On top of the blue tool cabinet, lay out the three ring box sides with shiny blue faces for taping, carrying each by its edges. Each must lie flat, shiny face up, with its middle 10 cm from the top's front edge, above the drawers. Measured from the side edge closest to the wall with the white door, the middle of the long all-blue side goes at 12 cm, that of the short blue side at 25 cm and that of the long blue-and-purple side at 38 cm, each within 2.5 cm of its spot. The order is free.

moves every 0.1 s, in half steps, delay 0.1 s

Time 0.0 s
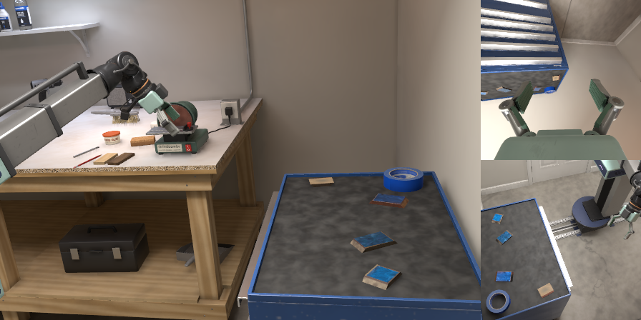C518 R449592605553583520492482598096e406552573

hold
B504500500
B514500500
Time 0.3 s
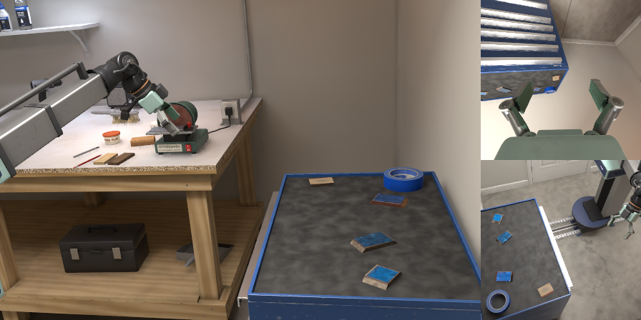C518 R449592605553583520492482598096e406552573

B527500500
B541500500
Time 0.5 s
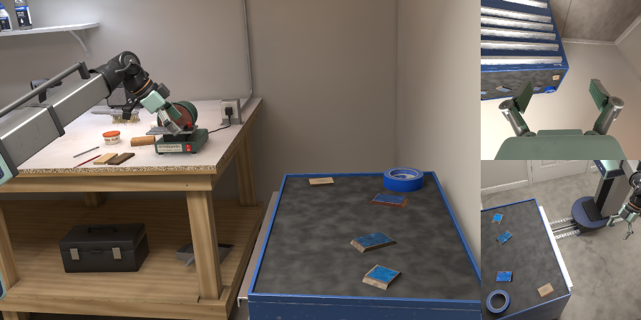C518 R452592604553582520492482598096e408552573

B552500500
B560501500
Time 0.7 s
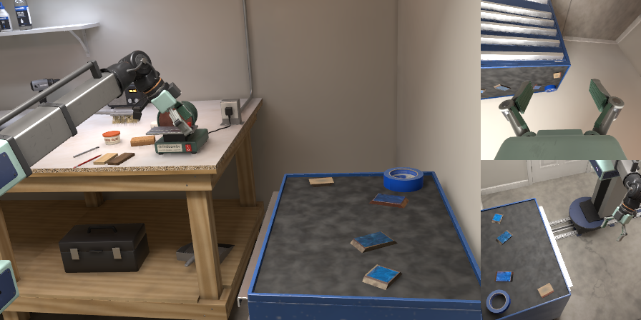C518 R461592602553582520492482598096e416552571

B565501500
B566500501
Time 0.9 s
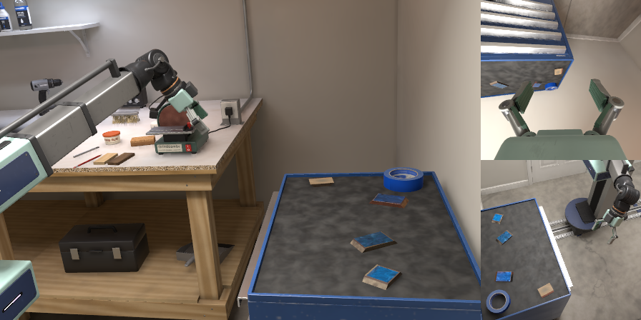C518 R474592600553582520492482598096e428552569

B564500501
B558500500
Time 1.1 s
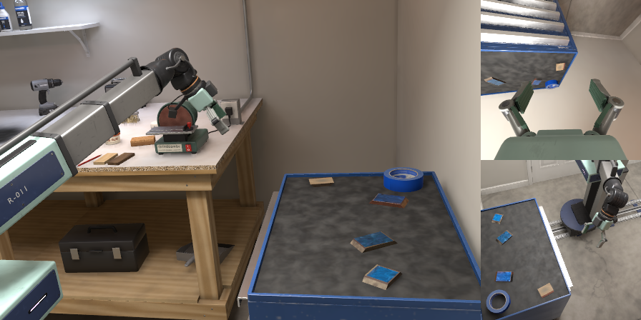C518 R487592597553583520492481598096e441552566

B549500500
B538501500
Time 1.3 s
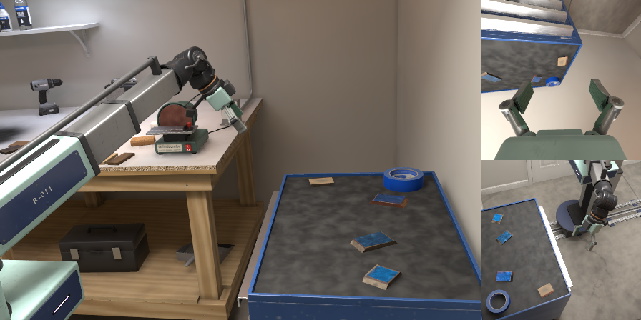C518 R499592595553583520492482598096e454552564

B525501500
B511500500
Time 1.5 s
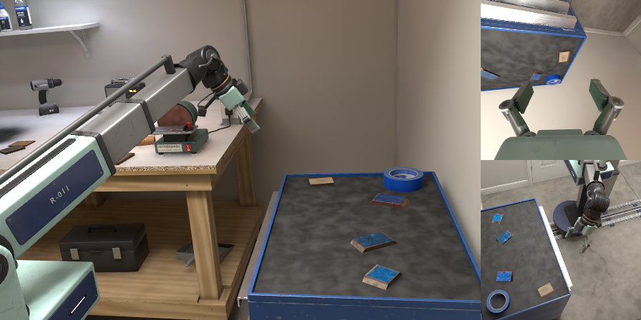C518 R506592594553583520492481598096e462552562

hold
hold
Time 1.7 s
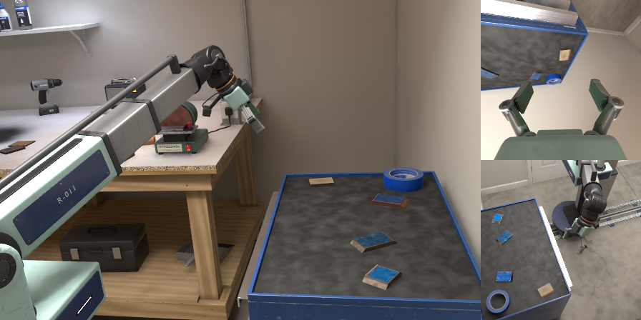C518 R508592593553583520492481598096e465552562

hold
hold
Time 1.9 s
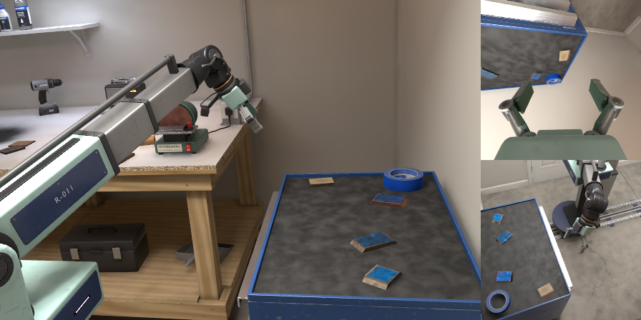C518 R507592594553583520492482598096e465552562

hold
hold
R512504474505508507500
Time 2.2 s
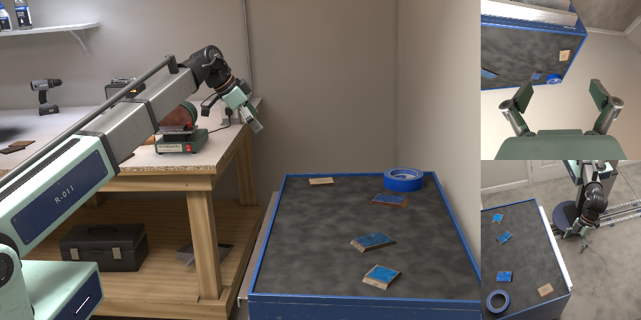C518 R507592594553583520492482598096e465552562

R523506447510518512500
R533510422517528519500
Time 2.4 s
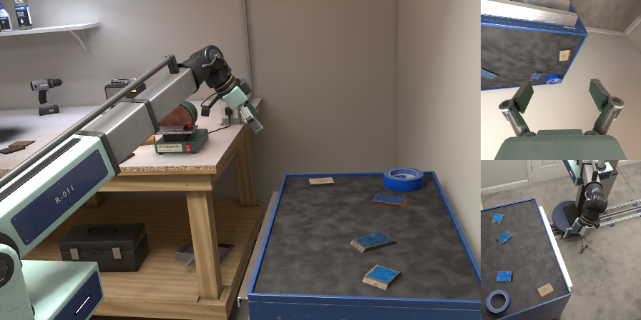C518 R508592593552583520493481598096e465552561

R536510417519532521500
R536512417521536524500
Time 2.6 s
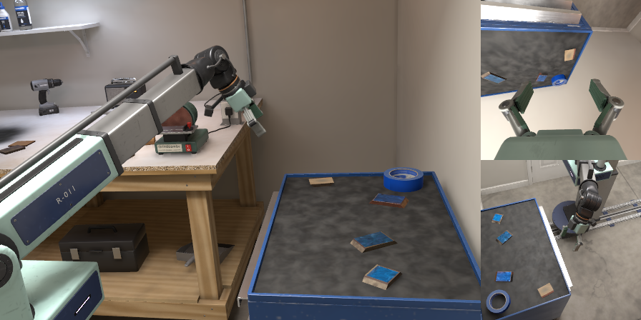C518 R511593587550584520501476597096e469552555

R536512417519536523500
R536514417519538521500
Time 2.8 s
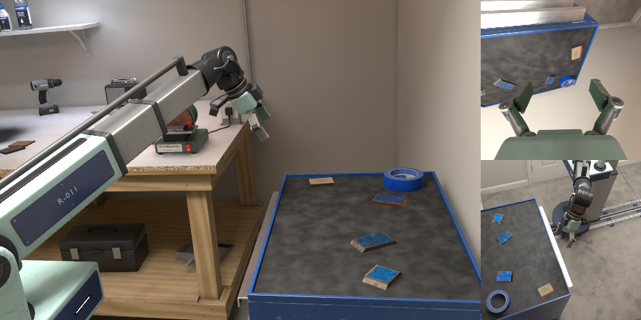C518 R514594579546586520513471595096e473552549

R536514417517538521500
R536514417517540521500
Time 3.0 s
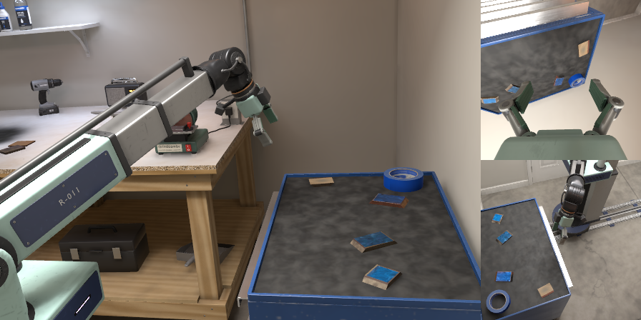C518 R517595572542588521526467591096e477552542

R536514417517540521500
R536514417517540519500
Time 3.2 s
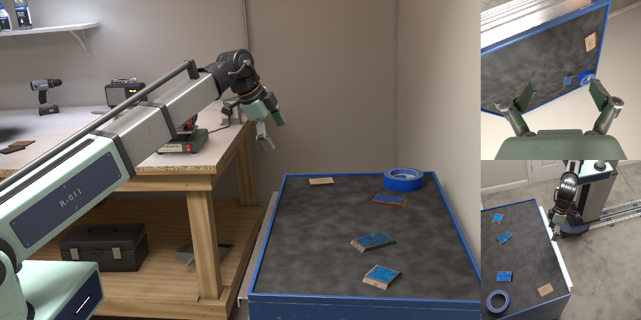C518 R520596565539590520538464585096e481552536

R536516417515540519500
R537516419515540519500
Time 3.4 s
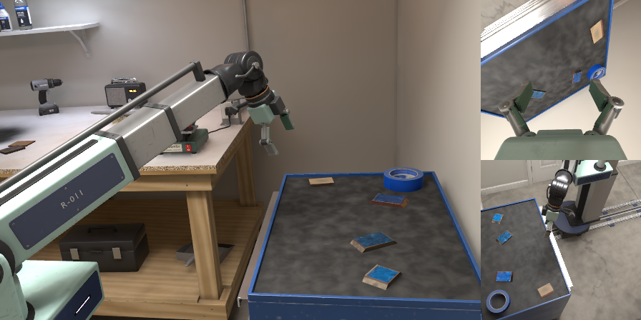C518 R523598558536591521550462578096e485553529

R537518419515540519500
R537518419513542518500
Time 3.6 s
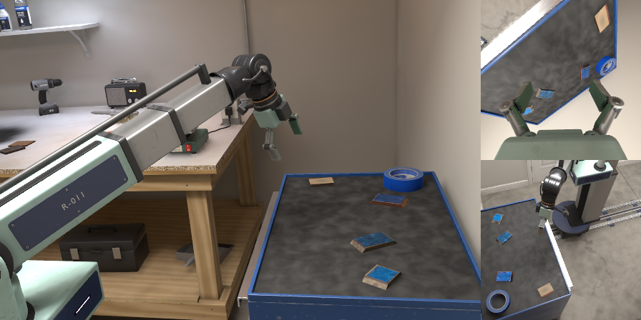C518 R526599550533592521561462569096e489554523

R536520417514542516500
R535520419514544516500
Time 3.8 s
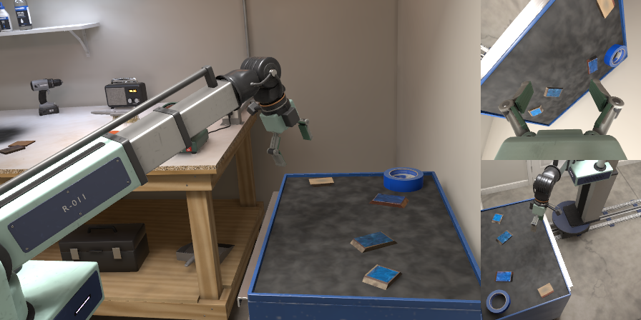C518 R529601543531593521571463559096e493555516

R536520417512544514500
R535520419512544514500
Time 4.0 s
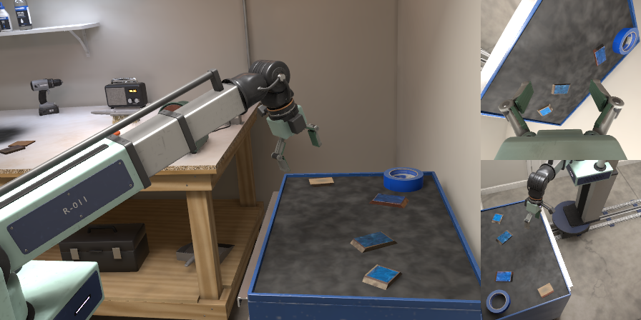C518 R532602536529593521580464548096e496556510

R535522419512542514500
R535524419512542514500
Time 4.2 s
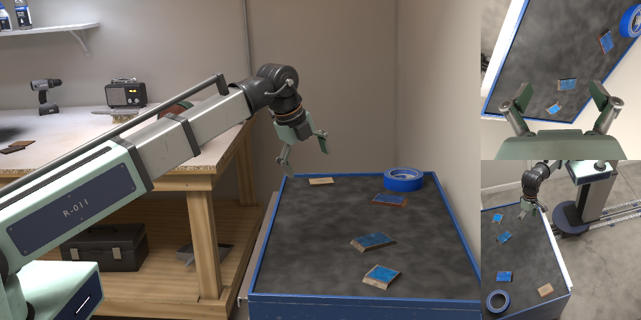C518 R535604529528594521587466535096e499557504

R535526419512544514500
R535526421512544514500
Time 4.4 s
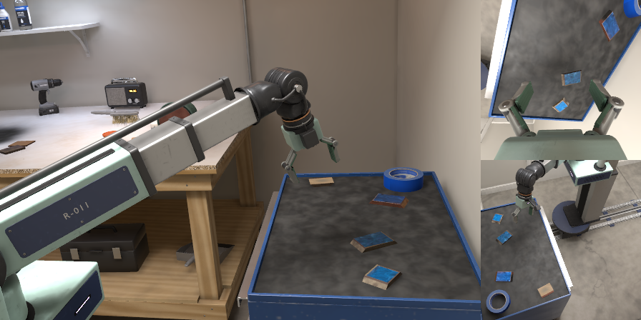C518 R538606522526594521592469522096e503559498

R535528421512544514500
R535528421510544512500
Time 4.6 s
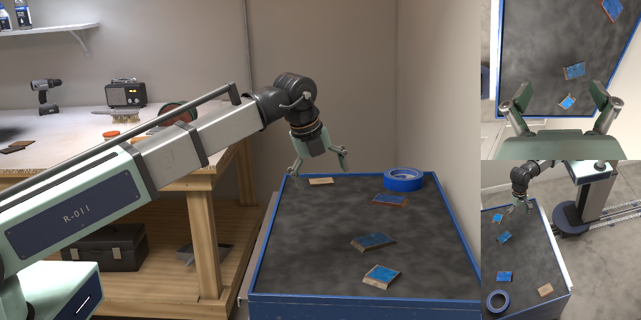C518 R541608515525594521596473509096e506561492

R535530421510544512500
R535532422510546512500
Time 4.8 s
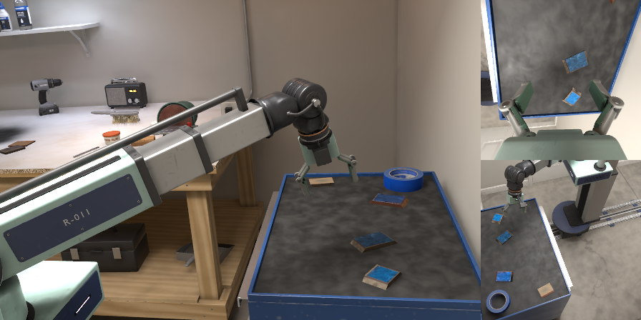C518 R545611508524595521597477495096e509563486

R535534422510546512500
R535536422511546510500
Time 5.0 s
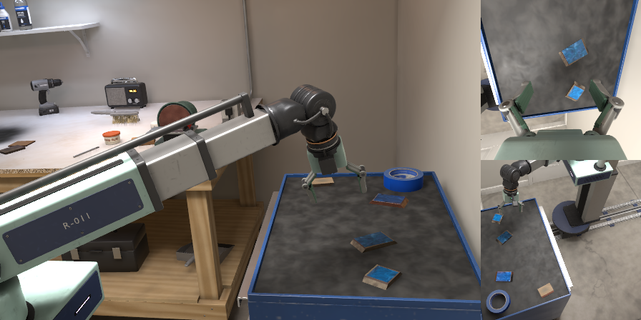C518 R547614501523595521596480481096e511565480

R535536422511544510500
R532538424511544510500
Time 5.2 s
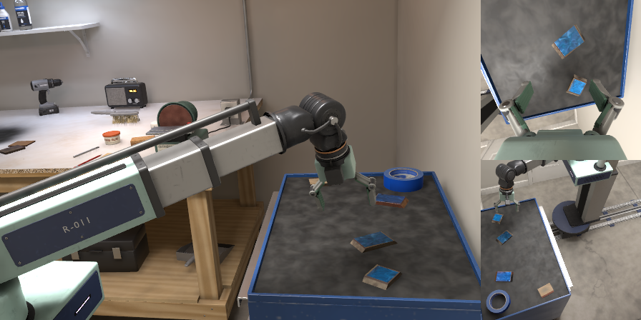C518 R551617494523595521593485467096e514567474

R532540424511544510500
R532542426511546510500
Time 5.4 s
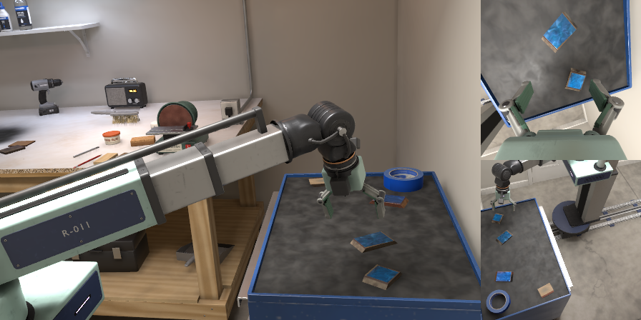C518 R553620488523595521588489455096e517570469

R532544428511544510500
R528542438509540509500
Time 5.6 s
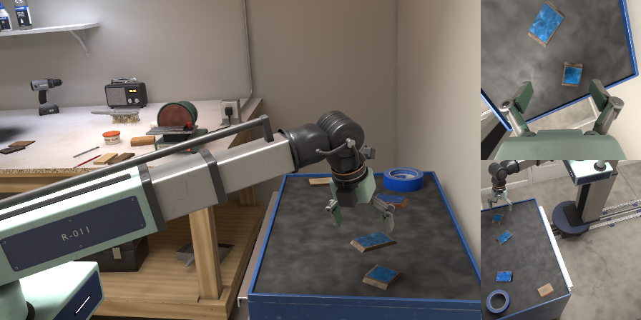C518 R556624481523595522582493443096e519573463

R522536449507532507500
R513524468503520505500
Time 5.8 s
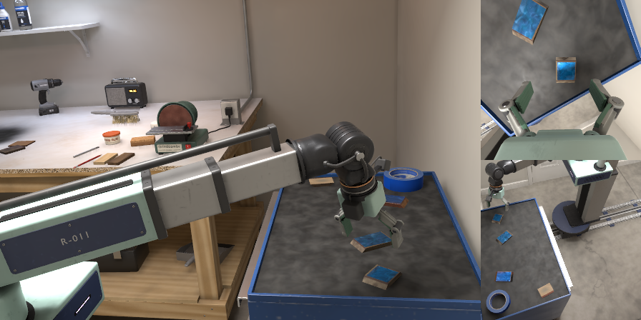C518 R559627475523595522574498433096e521577458

hold
hold
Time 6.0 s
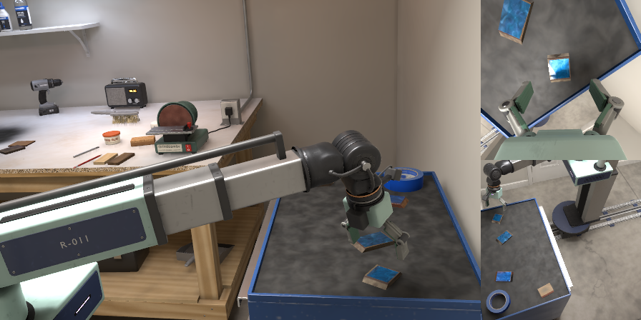C518 R560630472523595521568500427096e523579455

hold
R504522511500496500500
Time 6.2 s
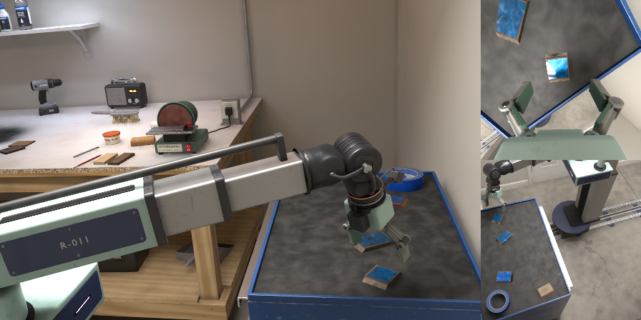C518 R561630471523595521568500426096e523579455

R509546522500492500500
R514566527500488500500
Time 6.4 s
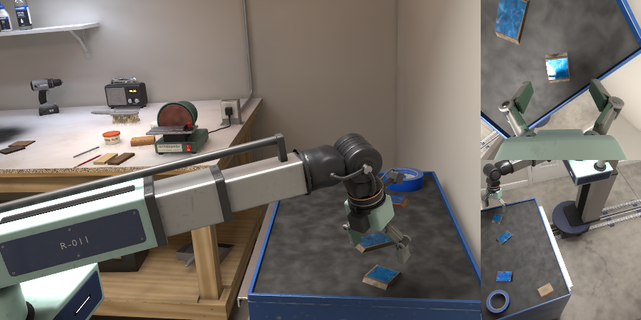C518 R561632472523595521568500427096e523580455

R514568525500488500500
R512556516
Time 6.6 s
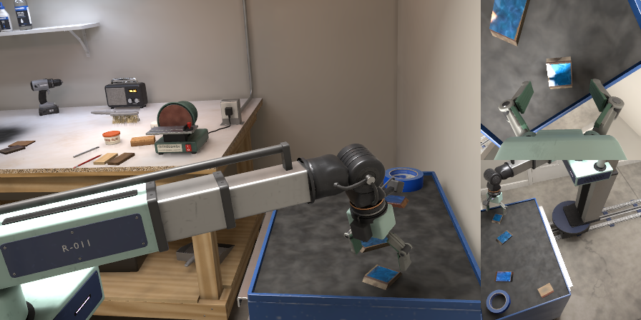C518 R562638475522595522571500429096e525584457

R508542511500496500500
R505524507
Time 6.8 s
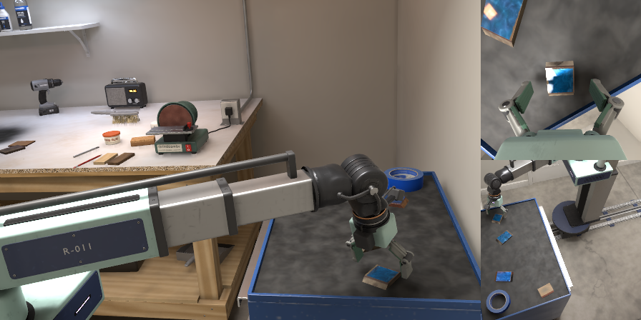C518 R563643476521595523573500431096e526589458

hold
hold
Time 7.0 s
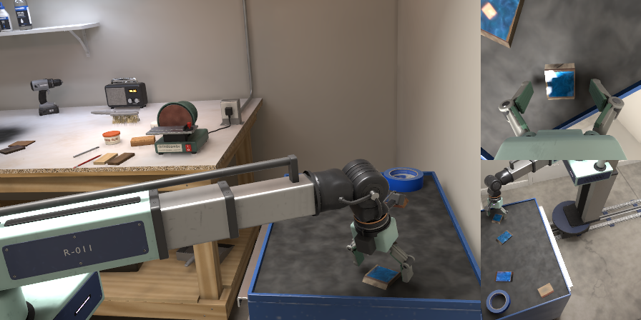C518 R564645476521595523573500431096e527591458

R500500500
hold
R500500500500500500460
R500500500500500500460
R500500500500500500460
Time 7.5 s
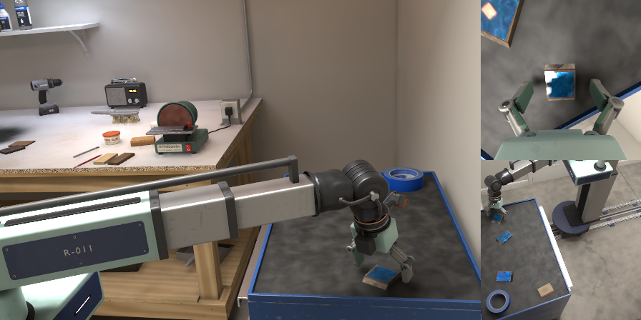C518 R564645477521595523573500431096e527592459

hold
R500500500500500500460
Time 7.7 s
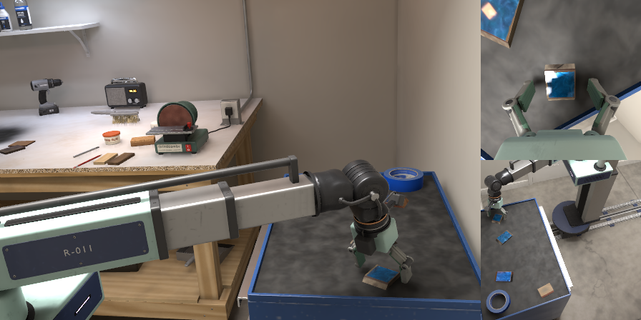C518 R564645477521595523573500431082e527592459

R500500500500500500460
R500496500500500500490
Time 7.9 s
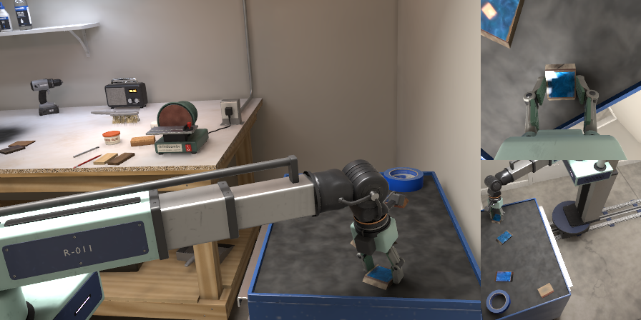C518 R564645477521595523573500431052e527592459

R500476502500500500490
R497450504500500500490
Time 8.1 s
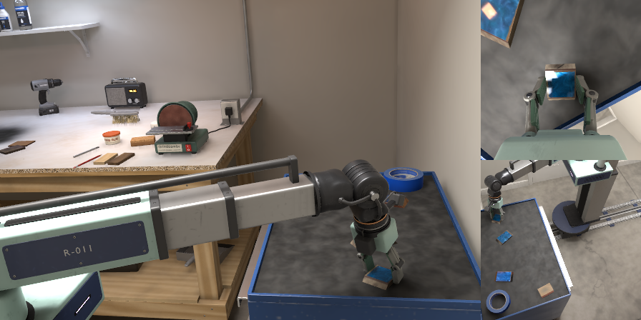C518 R564645477521595523573500431052e527592459

R492428513
R485424520
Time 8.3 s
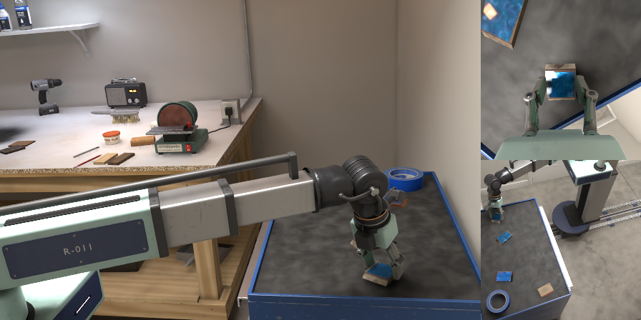C518 R564642477521595523573500431052e527589459

R487446518
hold
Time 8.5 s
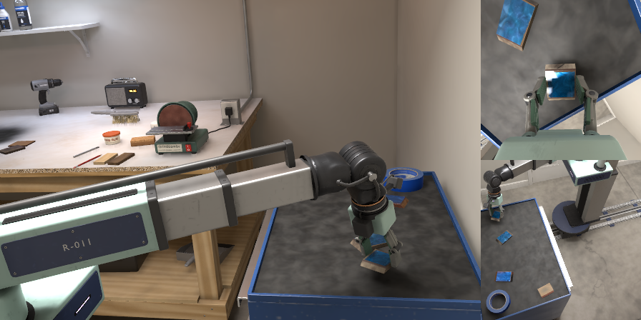C518 R562635478521595523573500432052e526583460

R498494502
hold
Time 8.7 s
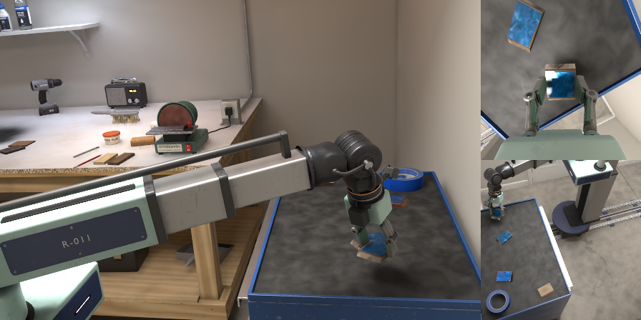C518 R561632480521595523573500431052e525580461

hold
R500500500
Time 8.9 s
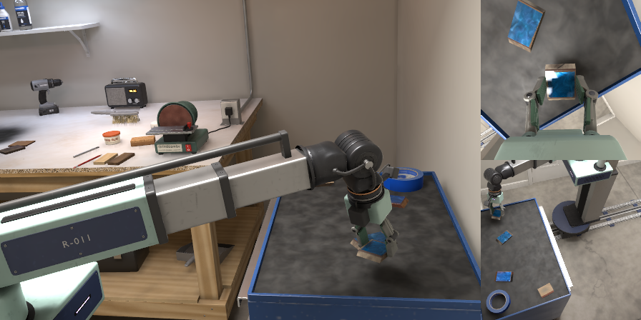C518 R561631480521595523573500431052e525580461

R497500504500502500500
R484496526500512500500
R466492549500526500500
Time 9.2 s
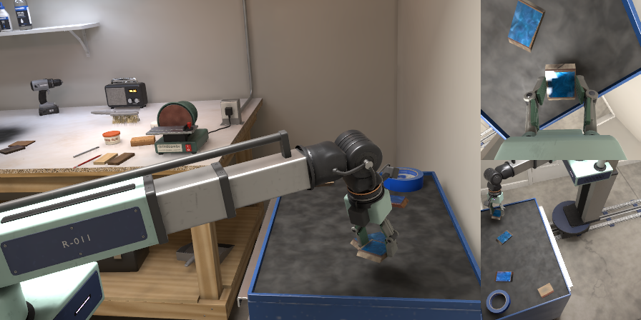C518 R561632480521595523573500431052e525580461

R453490567500538500500
R448490571500542498500
